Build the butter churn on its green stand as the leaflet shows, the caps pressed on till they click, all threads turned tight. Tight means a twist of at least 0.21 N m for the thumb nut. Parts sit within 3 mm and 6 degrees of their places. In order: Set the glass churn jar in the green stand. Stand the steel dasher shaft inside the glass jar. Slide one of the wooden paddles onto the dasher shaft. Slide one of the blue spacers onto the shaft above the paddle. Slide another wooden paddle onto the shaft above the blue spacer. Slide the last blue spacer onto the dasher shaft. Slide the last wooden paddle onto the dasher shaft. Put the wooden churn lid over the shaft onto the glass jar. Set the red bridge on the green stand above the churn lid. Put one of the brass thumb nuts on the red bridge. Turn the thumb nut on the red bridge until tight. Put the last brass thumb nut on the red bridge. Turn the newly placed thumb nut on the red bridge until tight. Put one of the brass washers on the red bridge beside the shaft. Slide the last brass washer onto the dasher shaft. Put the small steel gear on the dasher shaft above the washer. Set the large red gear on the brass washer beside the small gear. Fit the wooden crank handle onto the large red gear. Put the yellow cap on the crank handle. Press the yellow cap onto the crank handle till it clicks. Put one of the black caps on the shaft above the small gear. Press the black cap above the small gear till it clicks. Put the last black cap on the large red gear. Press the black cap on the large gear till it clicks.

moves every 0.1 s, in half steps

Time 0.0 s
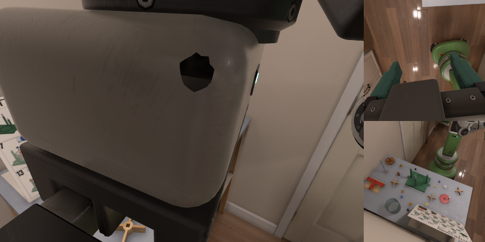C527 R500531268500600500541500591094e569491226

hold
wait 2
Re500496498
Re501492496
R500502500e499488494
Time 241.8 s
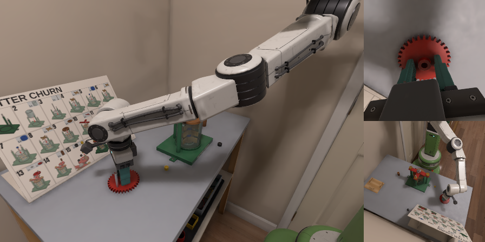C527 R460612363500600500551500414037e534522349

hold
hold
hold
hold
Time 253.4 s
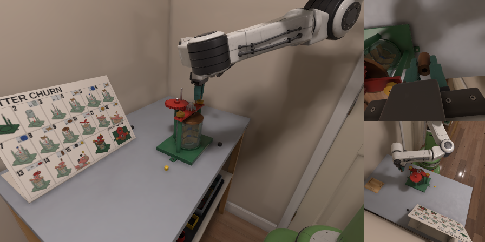C527 R524572454500600500545500589023e519512372

R455414461
R455416461
R453416460
R451418456e506444460
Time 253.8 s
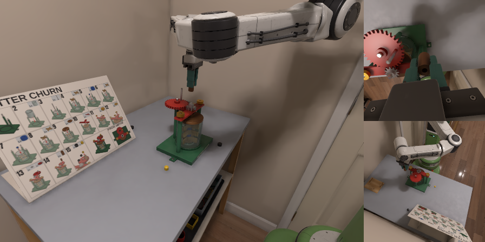C527 R514553445500600500545500589023e519502364

R448434453e511468461
R446452453e515490462
R455476461e513504476
R467492471e510508481
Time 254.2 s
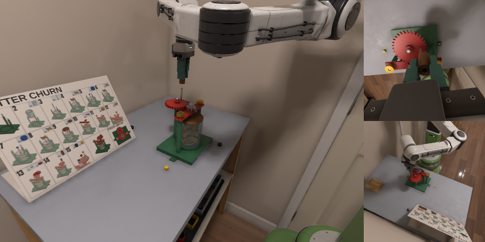C527 R504545436501600500545499589023e522498356

R483500484
hold
hold
hold
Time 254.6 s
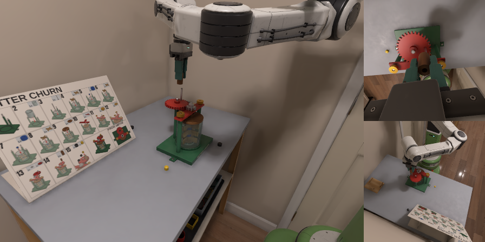C527 R503545435500600500545500589023e523498355

R502502500
R504506499
R507508497
R509508498
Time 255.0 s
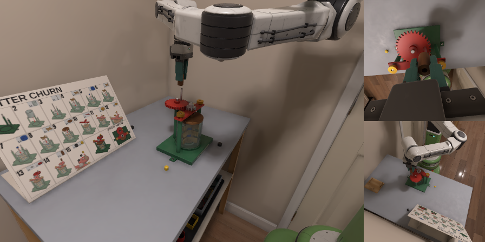C527 R503546434500600500545500589023e523499355

R509508498
R507510497
R505510497
R502510498
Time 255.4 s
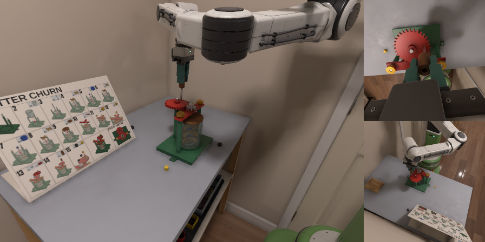C527 R505548434500600500545500589023e524501354

R502510498
R500510500
R500508500
hold
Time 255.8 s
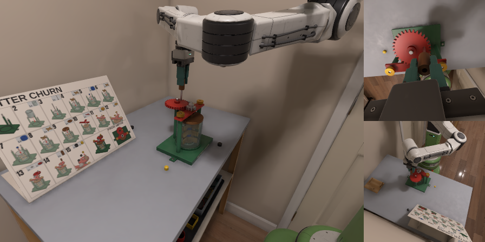C527 R505551434500600500545500589023e524502354

hold
hold
R500512500
R500526500
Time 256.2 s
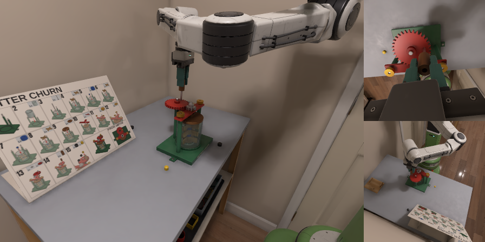C527 R505552434500600500545500589023e524503354

R502540500
R502548500
R500542500
R500530498500500500510
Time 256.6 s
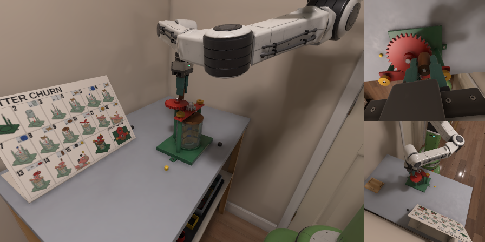C527 R505561434500600500545500589023e525508354

R500514500e503504496
Re500498498
R500500500
hold
